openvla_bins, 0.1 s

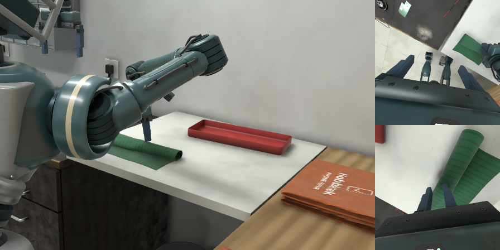R -126 30 1390, 8 88 47, 10 46 -88, 27. L -384 -225 1345, -5 95 30, 96 13 -25, 110. Base. Camera 509, 5 -95 -30

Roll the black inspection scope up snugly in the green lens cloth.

123 132 123 128 128 128 62 128 128 128 128 128 128 255 128 128 128
